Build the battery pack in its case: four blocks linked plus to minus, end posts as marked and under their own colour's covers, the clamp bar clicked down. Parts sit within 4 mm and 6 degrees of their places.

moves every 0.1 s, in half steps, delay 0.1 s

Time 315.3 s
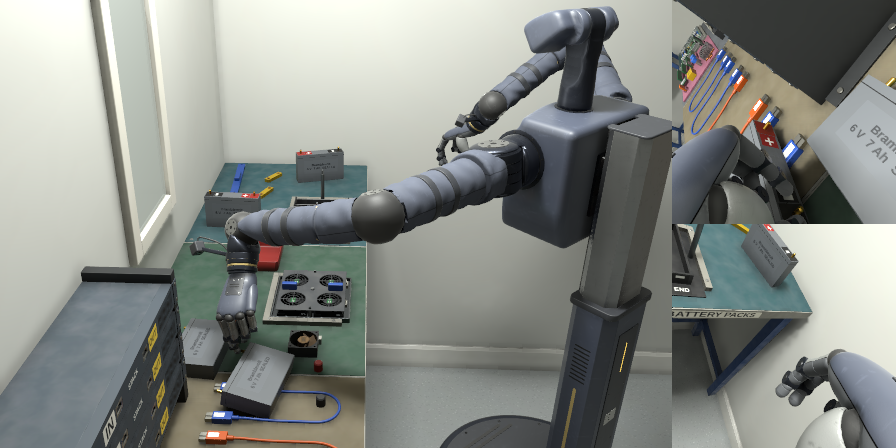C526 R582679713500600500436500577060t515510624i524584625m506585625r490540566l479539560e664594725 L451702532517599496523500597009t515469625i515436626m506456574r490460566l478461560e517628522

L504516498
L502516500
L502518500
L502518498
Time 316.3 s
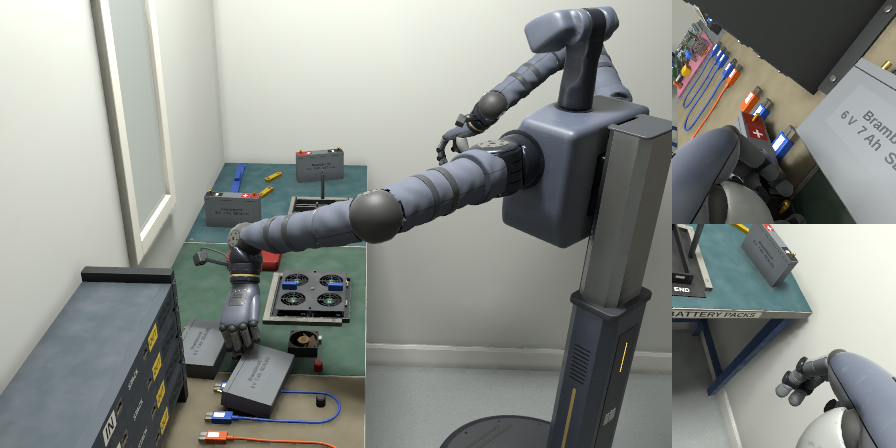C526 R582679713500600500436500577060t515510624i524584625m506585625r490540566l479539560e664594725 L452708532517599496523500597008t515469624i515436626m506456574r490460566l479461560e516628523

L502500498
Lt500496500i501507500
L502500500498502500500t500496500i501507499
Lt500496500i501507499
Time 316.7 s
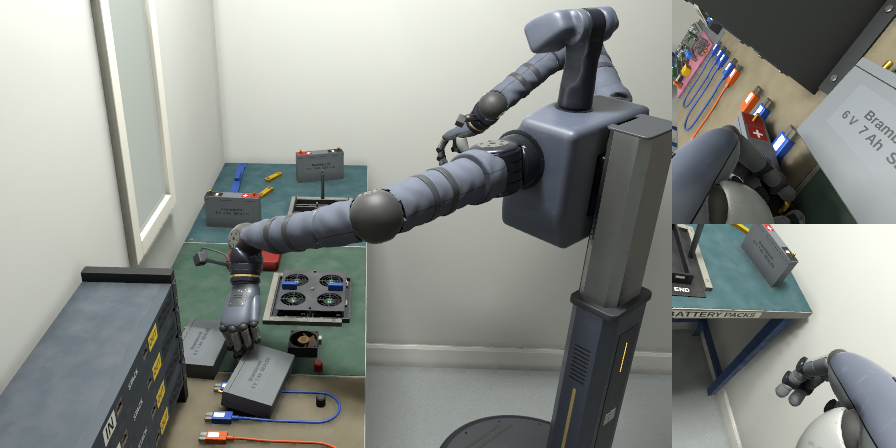C526 R582679713500600500436500577060t515510624i524584625m506585625r490540566l479539560e664594725 L453708532517599496523500597000t515465624i516444626m506456574r490460566l479461560e516628523

Lt500497499i501505498
Lt501490496i502510495m500500497r500500498l500500498
Lt501486495i502514494r500500497l501500497
L500498500m500500497
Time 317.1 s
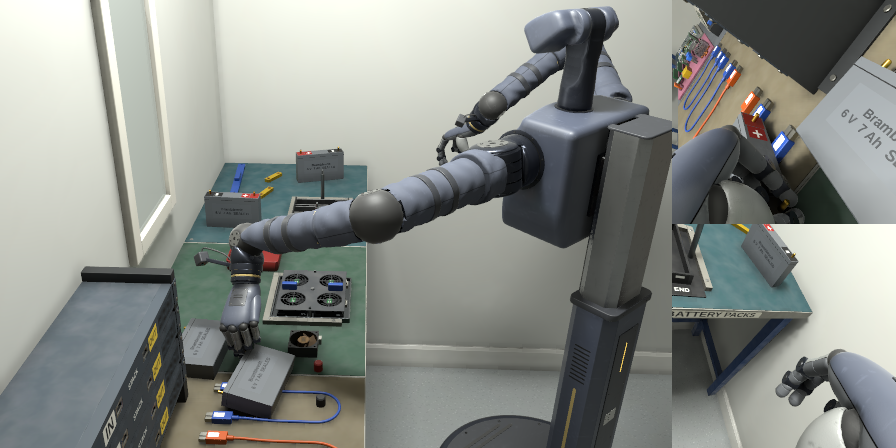C526 R582679713500600500436500577060t515510624i524584625m506585625r490540566l479539560e664594725 L453708532517598496524500597000t515464624i517448624m506456573r490460565l478461559e516628523

Lt501485495i502513495m500500497r500500497l501499497
L500498500500500500500t502483494i503515494m500500497r500500497
Lt502481492i503517492m500500497l500500498
L502498498500498500500t503480492i503517492m500500497r500500497l500500498
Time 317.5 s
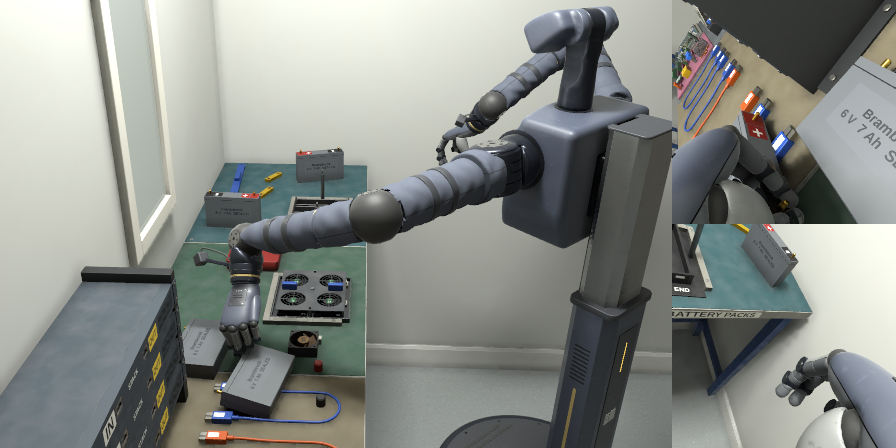C526 R582679713500600500436500577060t515510624i524584625m506585625r490540566l479539560e664594725 L453708532517598496523500597000t515464624i518449625m506456569r491460561l479460555e516628523

L500498498498494500500t502481492i501518491m500500497l500500498
L500498496498492500500m500500497r499499497l500499498
L502498496498492502500
L502498496496492502500t503480492m500500497l500499498
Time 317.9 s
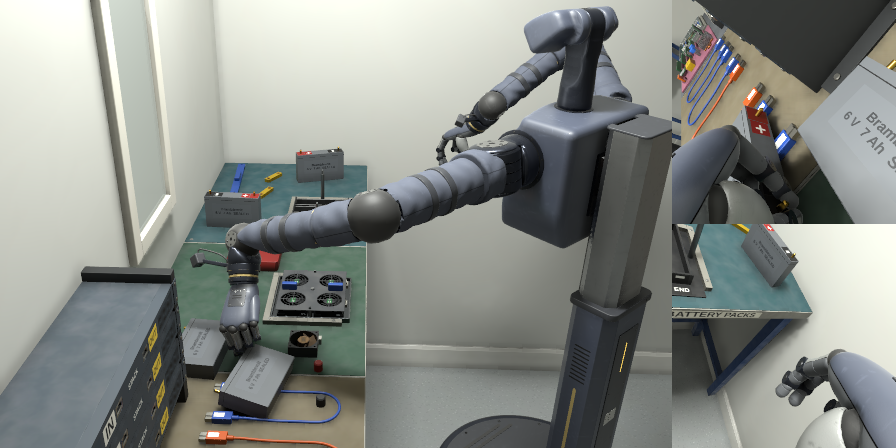C526 R582679713500600500436500577060t515510624i524584625m506585625r490540566l479539560e664594725 L453708532517598497518500598000t514464624i517450624m506456565r490459558l478459553e516629524

L502500496496492500500
L502498496498494502500i503516492m500499498r500499499
L502496496499494506500
L505492494499496508500
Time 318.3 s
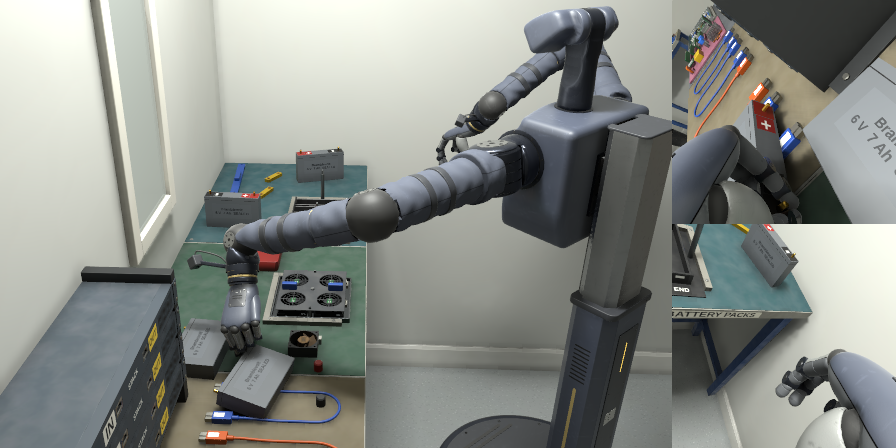C526 R582679713500600500436500577060t515510624i524584625m506585625r490540566l479539560e664594725 L453708531517599497513501599000t513464624i517451624m506455563r490458557l478459551e515629525

L509486495501498512500r500498499
L511482495503500514500
L513482495502500516500
L513484495502500516500
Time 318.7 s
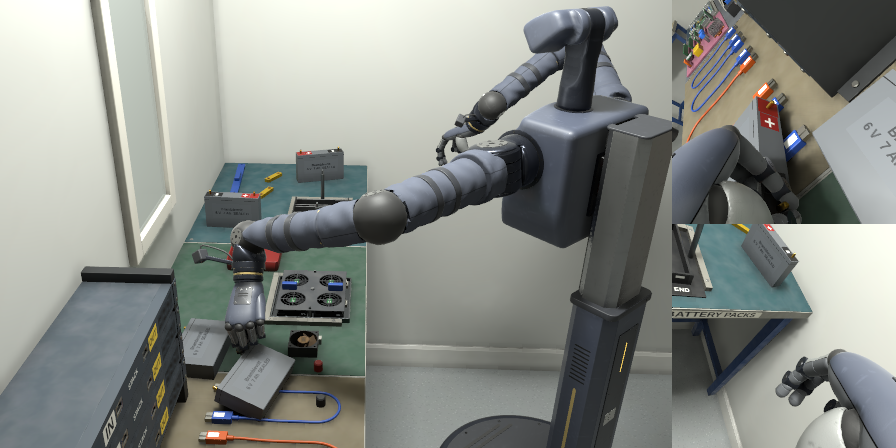C526 R582679713500600500436500577060t515510624i524584625m506585625r490540566l479539560e664594725 L454706531508600499511500599000t513464624i517451623m506455562r490457556l478459551e518628521

L511484495503500514500
L511486495503500514500
L513486495500502516500
L515486495500502516500
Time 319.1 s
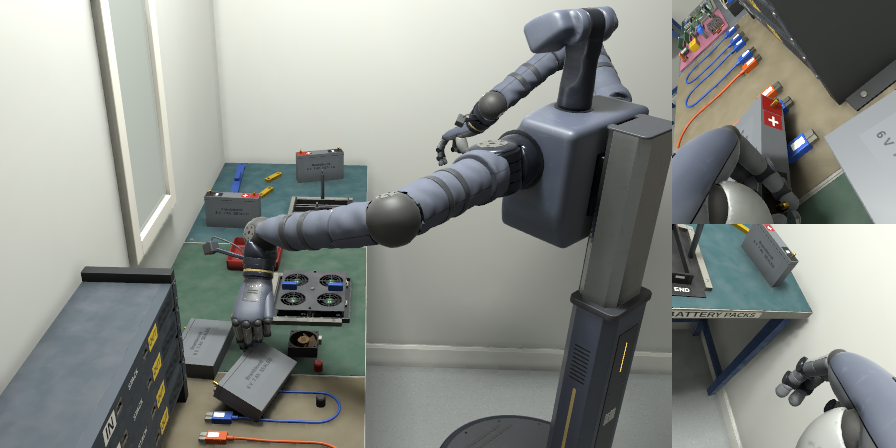C526 R582679713500600500436500577060t515510624i524584625m506585625r490540566l479539560e664594725 L455703530497600502511499599000t512464624i517452623m506455562r490457556l478459551e523626516

L515486495502500516500e529504475
L515488495503500514500e530502477
L515488495503500514500
L515490495503500514500
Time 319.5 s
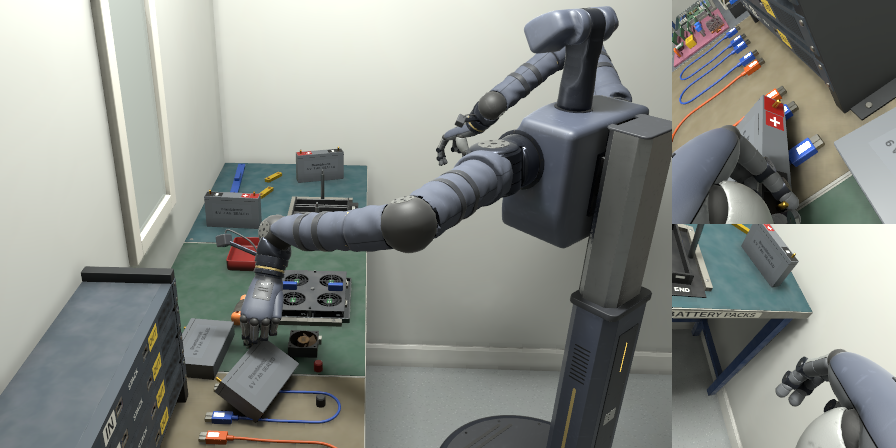C526 R582679713500600500436500577060t515510624i524584625m506585625r490540566l479539560e664594725 L457700530484599504511497599000t512464624i517451623m506455562r490457556l478459551e531626510

L515490495502500516500
L515490495502500516500
L515490495503500514500
L517490496501500514500
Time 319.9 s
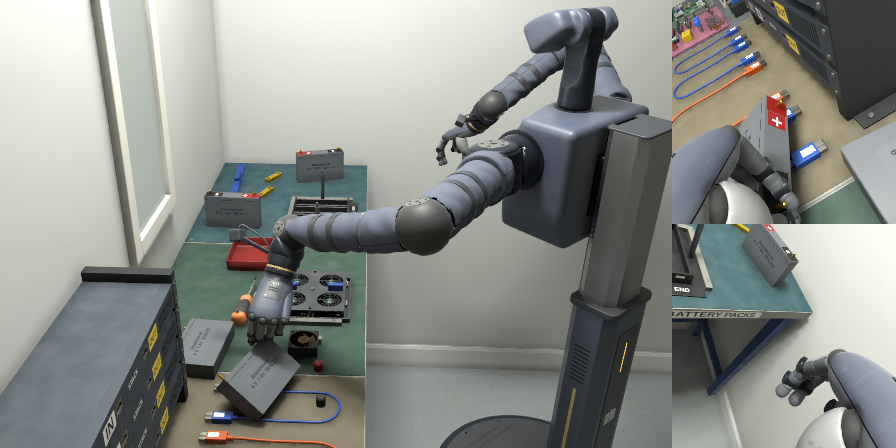C526 R582679713500600500436500577060t515510624i524584625m506585625r490540566l479539560e664594725 L459698529474596507511496599000t512464623i517451624m506455562r490457556l478459551e535625507

L516490498500500516500t507480493
L517492496502500516500
L517490496502500516500
L519490496503500514500
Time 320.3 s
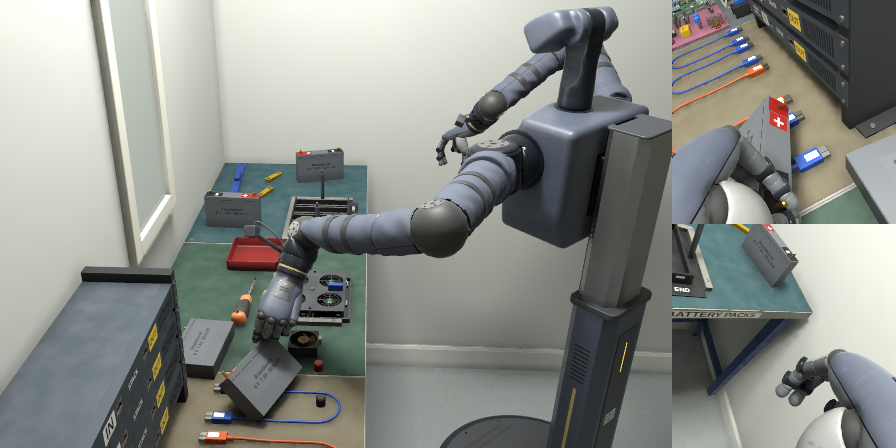C526 R582679713500600500436500577060t515510624i524584625m506585625r490540566l479539560e664594725 L461696528464593509512495599000t512464624i517451624m506455562r490457556l478459551e541624504

L520490498503500512500
L516492500501500510500
L510496501
hold
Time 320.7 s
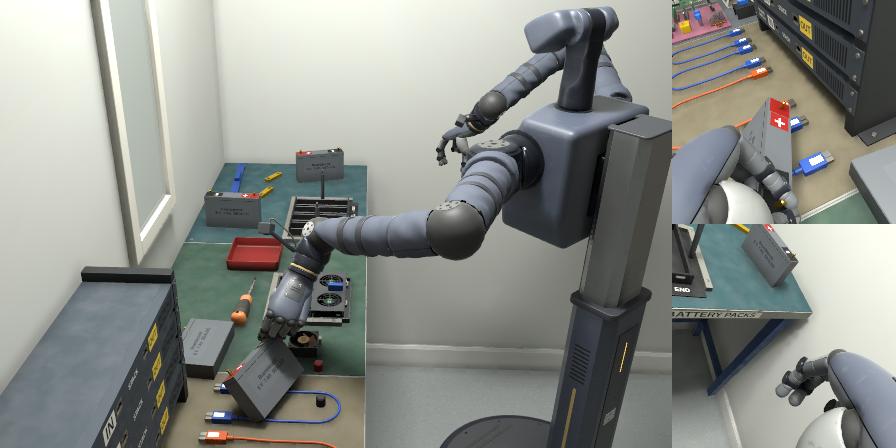C526 R582679713500600500436500577060t515510624i524584625m506585625r490540566l479539560e664594725 L464694528456589511512494599000t513463624i517450624m506455563r490457556l478459551e547624501

hold
L510496501500500504500
L518492498503500508500
L523490494503500508500
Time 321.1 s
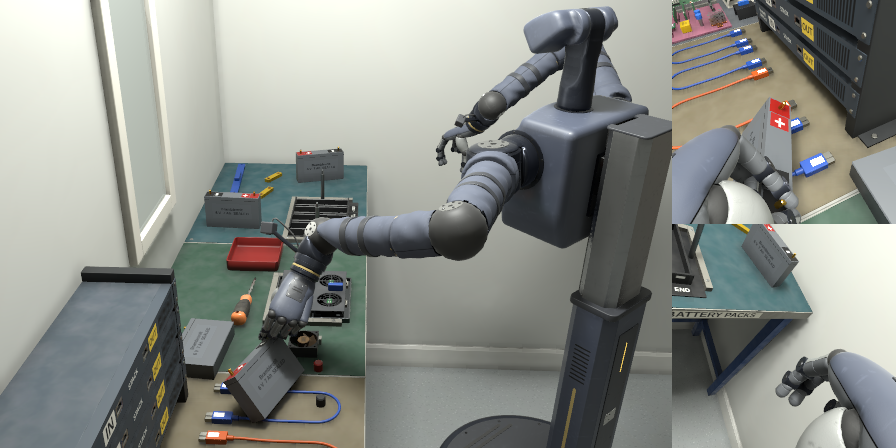C526 R582679713500600500436500577060t515510624i524584625m506585625r490540566l479539560e664594725 L465694527455588511512494599000t513463624i517450624m506455563r490457556l478459551e548624501

L523490494503500510500
L521492494503500510500
L519494496503502508500t503483493i503517492
L521494494503500508500
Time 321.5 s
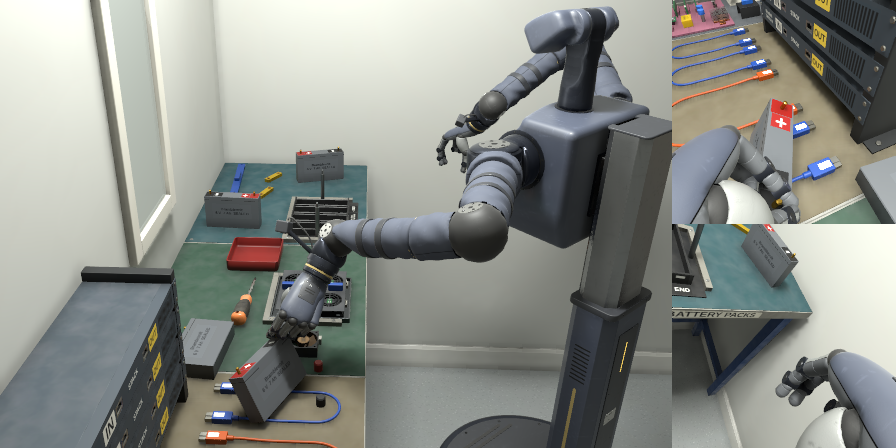C526 R582679713500600500436500577060t515510624i524584625m506585625r490540566l479539560e664594725 L469692525448584514513491599000t514460623i517451624m506455563r490457556l478459551e557623498

L521494494505500511500t501498502i499494502m500502512r500503510l501502508
L521494492505500511500
L521496492503500508500t502497501
L519498490503500508500t502495498i500506499m500499502
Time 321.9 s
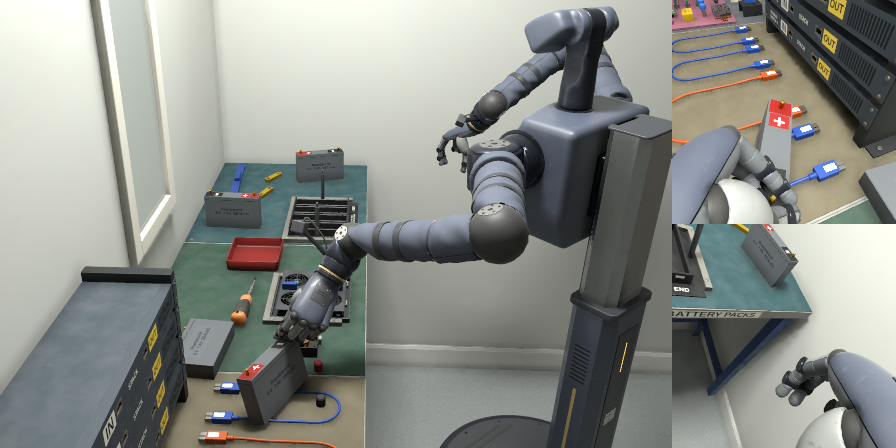C526 R582679713500600500436500577060t515510624i524584625m506585625r490540566l479539560e664594725 L474690524442580517513489599000t514459625i516445626m506457574r490460565l479461559e565623496

L517498490505500509500t502489495i502514495m500500497r500500498l500500498
L517498492505500509500t503483492i504521492r500500497
L513498495t503479491i504522490m500500497r500500497
Lm500500497r500500497l501499498
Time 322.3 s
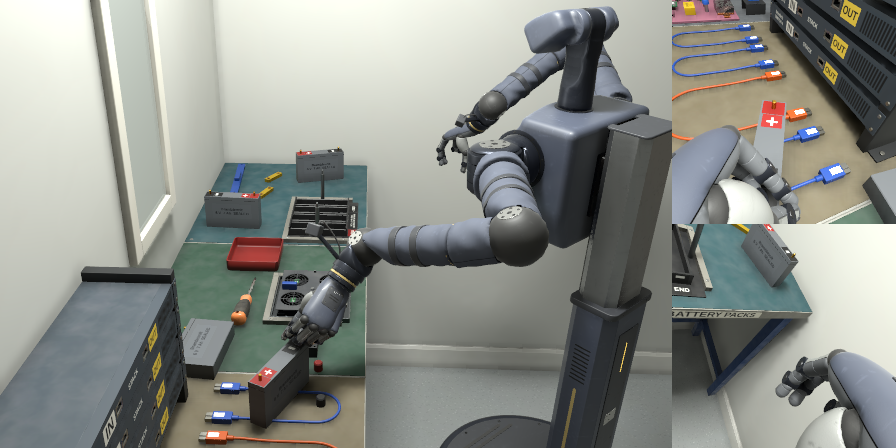C526 R582679713500600500436500577060t515510624i524584625m506585625r490540566l479539560e664594725 L477690522438576519514487598000t514458624i517449625m506457571r490460563l479461557e571623495

Lm500500497r500500497l501499498
Lt503482492i503518491m500500497l501499498
Lt503491496i502509496m500500497r500500497l500500498
L500486500t502498499i501502499m500500497l500500498
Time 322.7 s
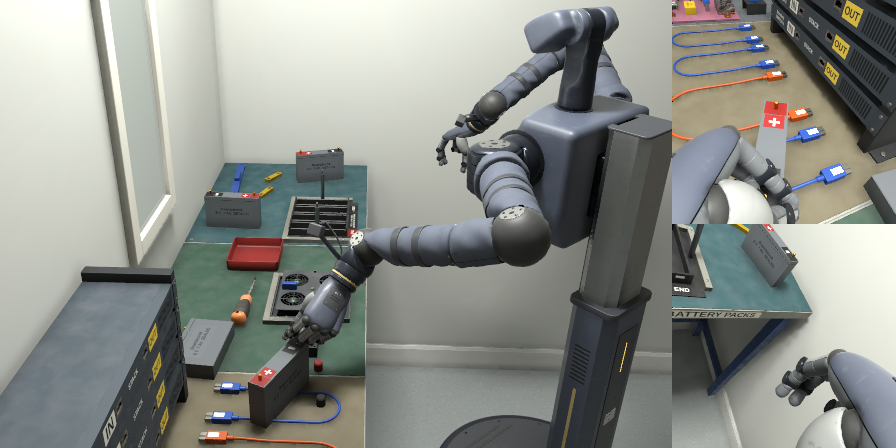C526 R582679713500600500436500577060t515510624i524584625m506585625r490540566l479539560e664594725 L477690522438576519514487598000t513458624i518450625m506457568r490460560l479460555e572623495

L500466500500500498500t501499499i500501500r500499498l500500498
L500462498497500492500t501498499m500499499
L498468496494500483500m500499501r500499501l500500501
L496470496492500475500i500503499m500499502
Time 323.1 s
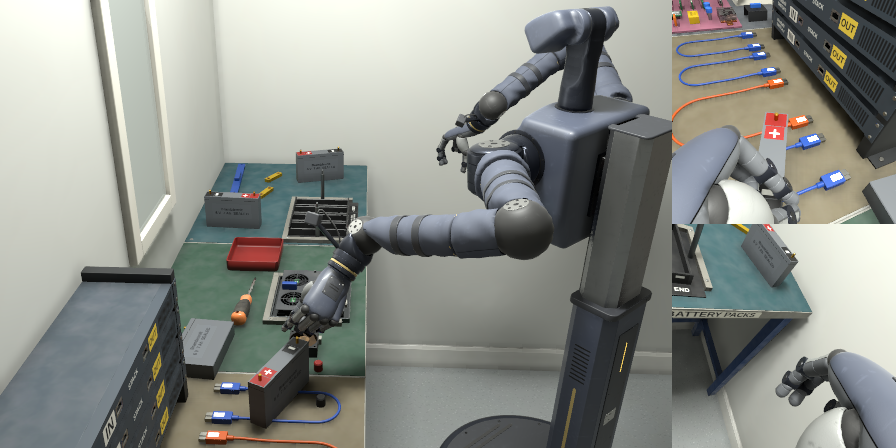C526 R582679713500600500436500577060t515510624i524584625m506585625r490540566l479539560e664594725 L477683521443580517513488598000t514459624i518448626m506456565r490459558l479460553e571619496

L495472493491500471500m500500502
L495476493492500475500r500500501
L496484496494500481500
L500490498497500490500m500500501l500500501
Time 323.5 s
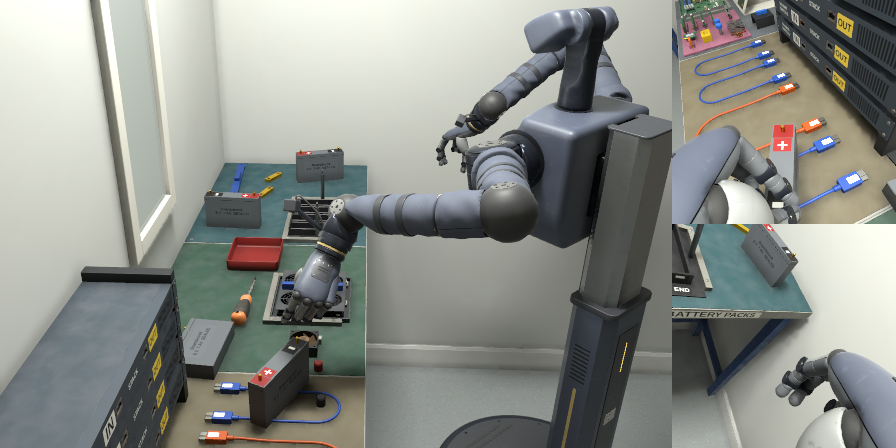C526 R582679713500600500436500577060t515510624i524584625m506585625r490540566l479539560e664594725 L477678520459590512511492599000t514460624i518448626m506456567r490459560l478460554e565613497

L500496500
hold
hold
Li500501499
Lt500506501i500491502m500501506
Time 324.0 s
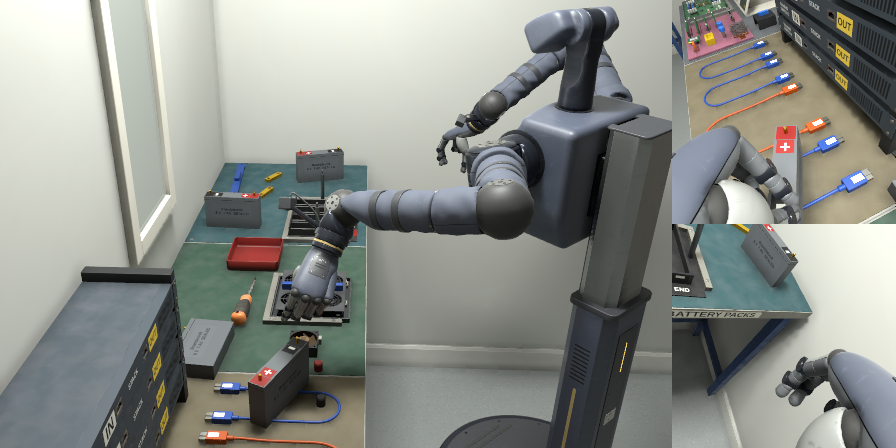C526 R582679713500600500436500577060t515510624i524584625m506585625r490540566l479539560e664594725 L477678520460591512511492599000t514460624i518448626m506456568r490459560l478460555e564613498

Lt500522504i500473504m499496529r500500502
Lt500543502i504455501m499474550r500501503l501500501
Lt501540500i505457497m500449548r500501505l501502503
Lt501531496i506473495m501443527r500501504l500501504
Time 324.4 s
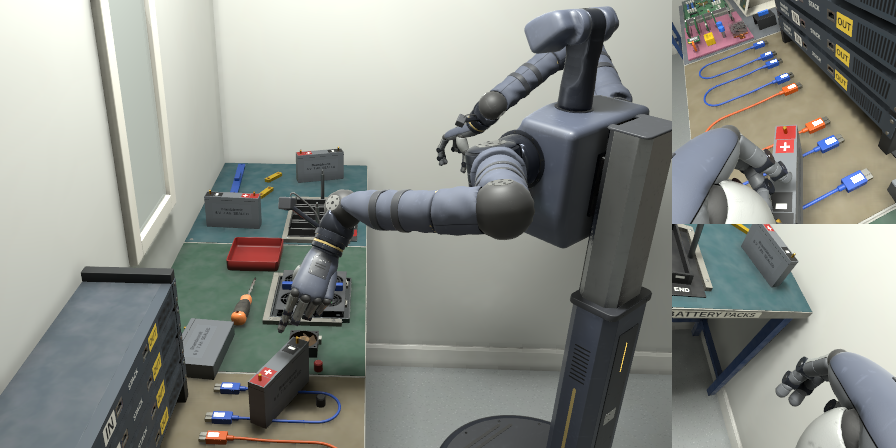C526 R582679713500600500436500577060t515510624i524584625m506585625r490540566l479539560e664594725 L477678520460591512511492599061t514496627i520407628m505434618r491460563l479460556e564613498

Lt501517496i504486496l500501503
Li502495498m501481500
hold
Lt500501500
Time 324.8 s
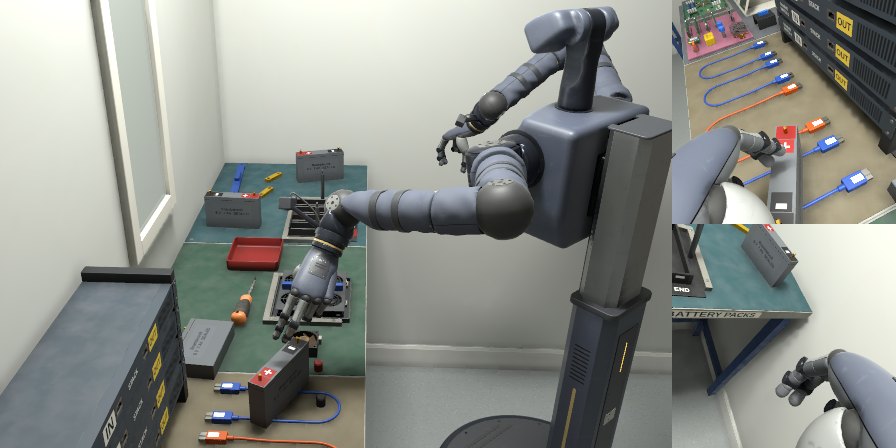C526 R582679713500600500436500577060t515510624i524584625m506585625r490540566l479539560e664594725 L477678520460591512511492599096t515512623i524394624m506395625r491460566l479461559e564613498

L500500500500502498500t500495501i500511501m500507500
L500500498498508498500t500488502i500517502m500512500
L499500494498516498500t500486501i500516501m500512500
L499500492498524496500t500488500i500512500m500512500
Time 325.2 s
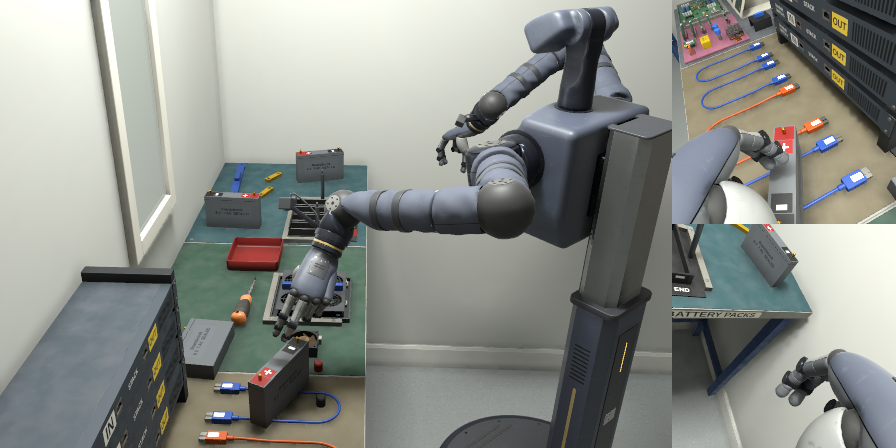C526 R582679713500600500436500577060t515510624i524584625m506585625r490540566l479539560e664594725 L477678520462591513516492598086t515506624i524407625m506403625r491460566l479461559e565612498

L497500490499530494500t500493500i500505500m500511500
L497500490497534494500i500503500m500505500
L497502490497536494500t500498498m500504500
L497502490495536493500t500501500i500503500m500503500
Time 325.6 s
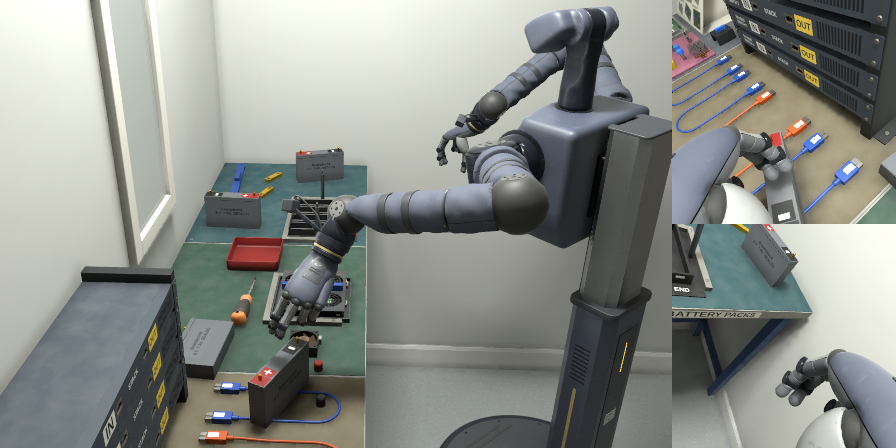C526 R582679713500600500436500577060t515510624i524584625m506585625r490540566l479539560e664594725 L476678518471594520541493591067t515495625i524415625m506413625r491460566l479461559e571610497

L497500490494534495500i500501500m500501500
L495500489494534495500t500498500i500501500m500501500
L495500489494536495500t500488500i499504500m500504500r500500499l500500499
L497500490494536495500t501479499i499508500m500508499r500500497l501500497e510496501
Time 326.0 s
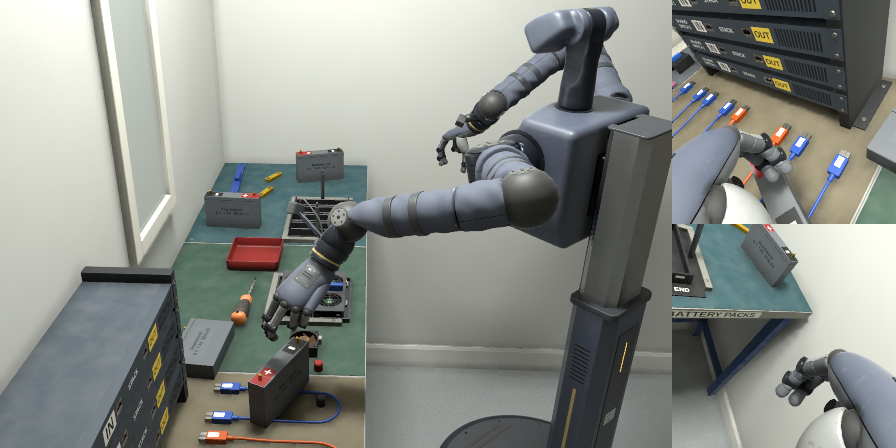C526 R582679713500600500436500577060t515510624i524584625m506585625r490540566l479539560e664594725 L476678516480595522561494579064t515495625i524417625m506415625r491460566l479461559e573608498

L497502492494534495500t500499500i500498500m500499500r500500501l500500501
L497502492494534495500t500505500
L497502490492536497500r499500502l500500502
L497500492492536497500m500499500
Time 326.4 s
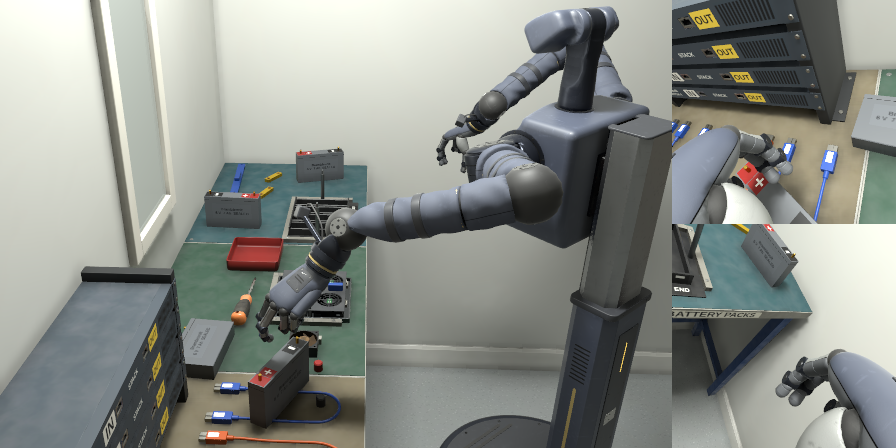C526 R582679713500600500436500577060t515510624i524584625m506585625r490540566l479539560e664594725 L475679514489597522580495560058t515489625i524417625m506416625r491460566l479461559e575606498

L497500492492536497500
L497502492492536499500
L497502492492536499500
L499502492492536499500
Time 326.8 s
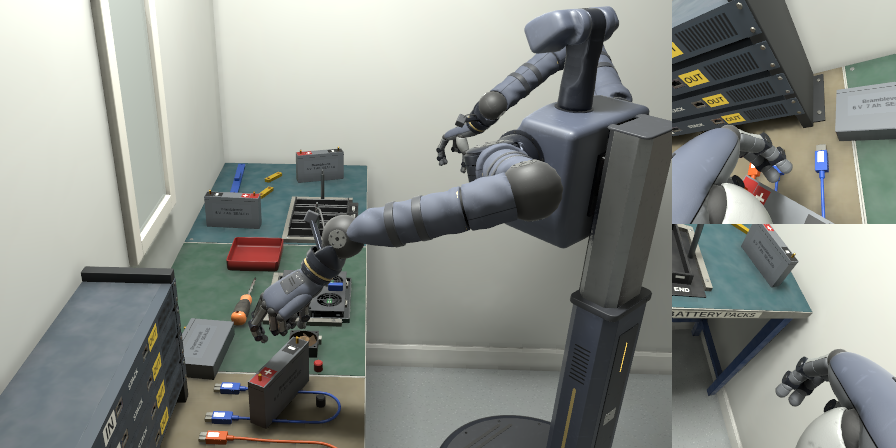C526 R582679713500600500436500577060t515510624i524584625m506585625r490540566l479539560e664594725 L475679512497598518593496536060t515490625i524416625m506416625r490460566l479461560e574605498

L499502492492536499500
L497502492492536499500
L497502492492536501500
L499502492492536501500
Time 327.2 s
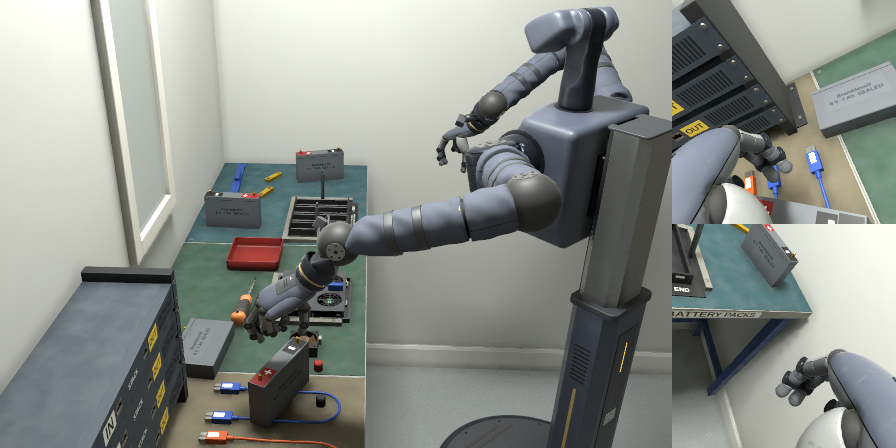C526 R582679713500600500436500577060t515510624i524584625m506585625r490540566l479539560e664594725 L474680510501599513600497510060t515490625i524416625m506416625r490460566l479461560e575609497

L499502492492536501500
L499500492492536503500
L499500492494534503500
L499502492494534503500
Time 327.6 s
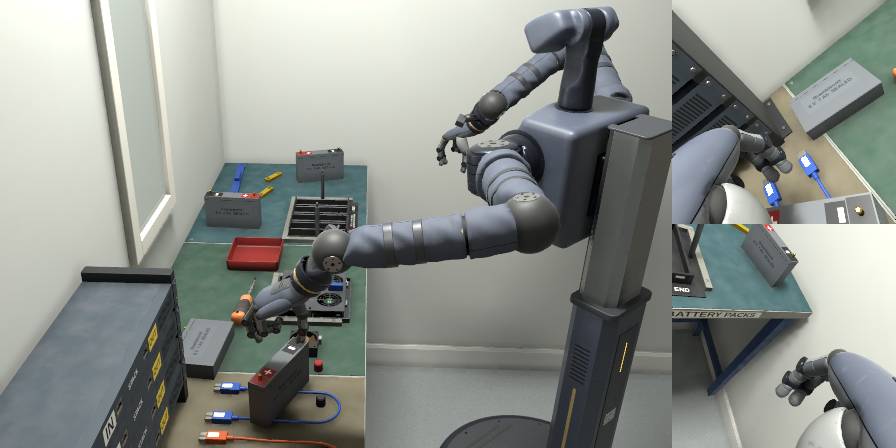C526 R582679713500600500436500577060t515510624i524584625m506585625r490540566l479539560e664594725 L474680508502600507598499483060t515490625i524416625m506416625r490460566l479461560e575618496

L499504492492536503500
L499508492494532503500
L499514494496526504500
L498522496496518502500
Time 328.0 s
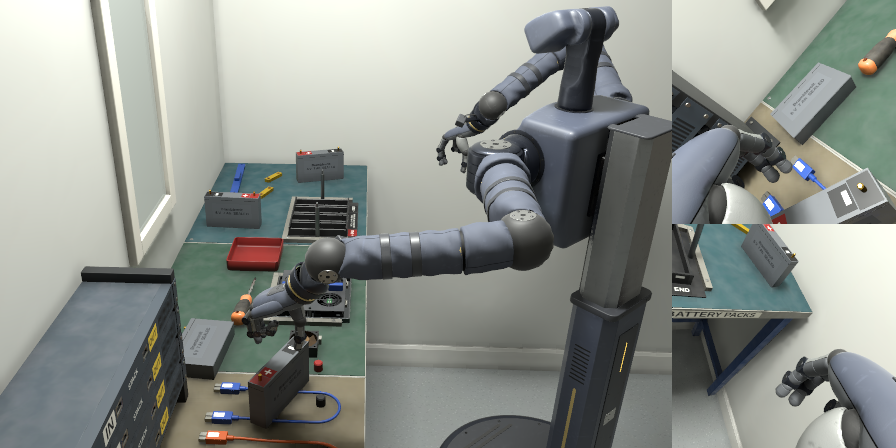C526 R582679713500600500436500577060t515510624i524584625m506585625r490540566l479539560e664594725 L473682506500600501590500457060t515490625i524416625m506416625r490460566l479461560e573627495

L500524498498510502500
L500514500
hold
hold
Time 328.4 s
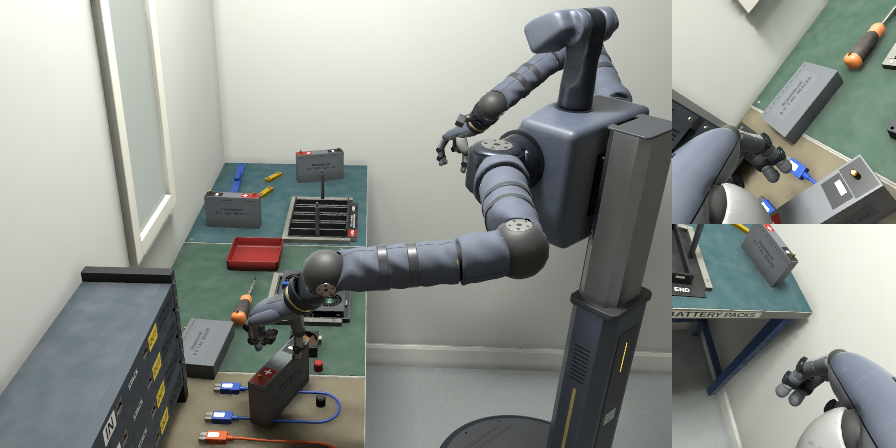C526 R582679713500600500436500577060t515510624i524584625m506585625r490540566l479539560e664594725 L473685505500600500588501453060t515490625i524416625m506416625r490460566l479461560e572629495

L502510500t500499500i500502500m500502500
L502520498t500496500i500505500m500505500
L500524498m500505500
L500526500498500498500t500496500i500505500m500505500
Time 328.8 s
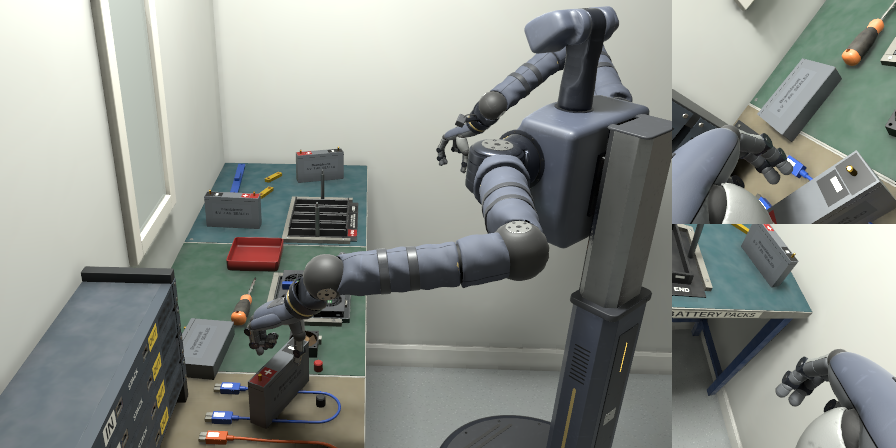C526 R582679713500600500436500577060t515510624i524584625m506585625r490540566l479539560e664594725 L473689505500600500588501453053t515488625i524420625m506420625r490460566l479461560e572631495

L500524500t500497500i500505500m500505500
L500522500t500496500i500505500m500505500
L500512500t500496500i500505500m500505500
Lt500496500i500505500m500505500
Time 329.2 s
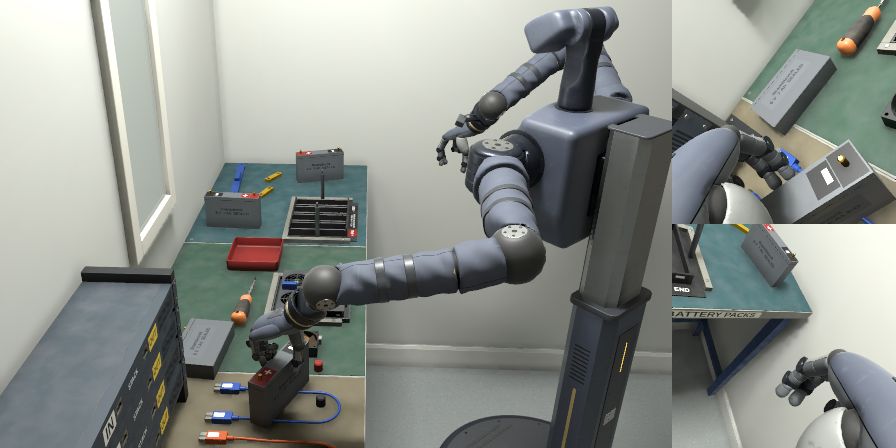C526 R582679713500600500436500577060t515510624i524584625m506585625r490540566l479539560e664594725 L473693505501600500588499453043t515483625i524425625m506426625r490460566l479461560e571632495

Lt500495500i500505500m500505500
Lt500495500i500505500m500505500
Lt500494500i500505500m500502500
Lt500495500i500500499m500500499
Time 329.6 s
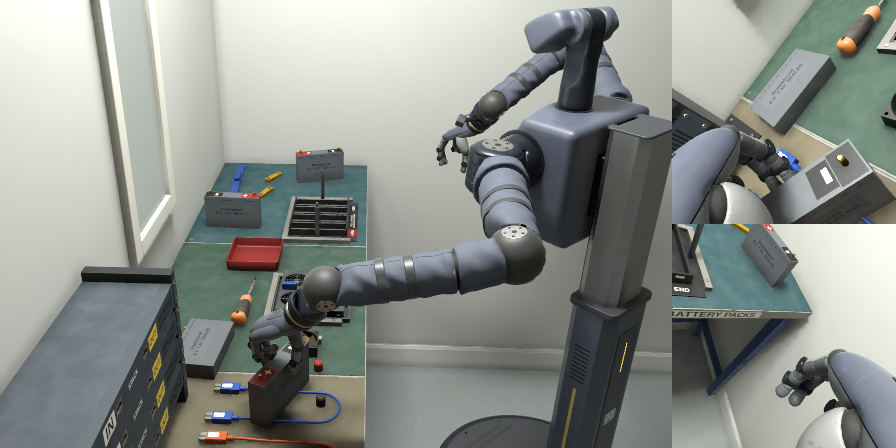C526 R582679713500600500436500577060t515510624i524584625m506585625r490540566l479539560e664594725 L473693505500600500588499453034t515479625i524430626m506430626r490460566l479461560e571632495

Lt500494500i500499500m500499500
Lt500492498i500505499m500505499
Lt501479493i499514497m500513496r500499498l500499498
Lt503467487i498521494m499520493r500500497l501500497
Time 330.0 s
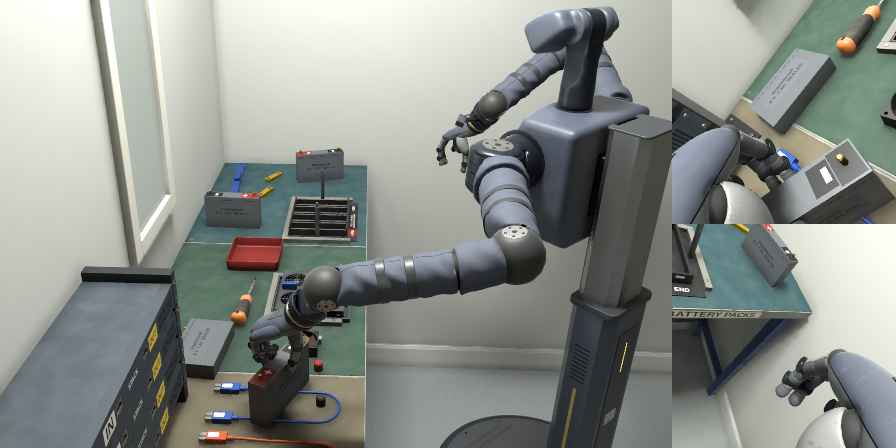C526 R582679713500600500436500577060t515510624i524584625m506585625r490540566l479539560e664594725 L474693505501600500588499453031t515475625i524430625m506429626r490460566l479461559e571632495

Lt504464485i497521493m499520492l501500497
Lr500500497l501499497
Lr500500497l501500498
Lt504464485l500500498
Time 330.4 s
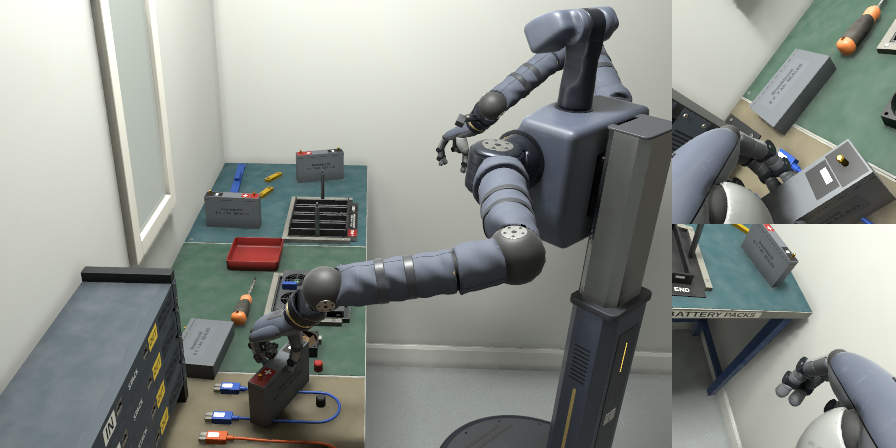C526 R582679713500600500436500577060t515510624i524584625m506585625r490540566l479539560e664594725 L473693505501600500588499453028t515474624i524432625m506431625r490460562l479460555e571632495

L502498500r500500497l500500498
hold
L502498498i498520494r500499497l500499498
hold
hold
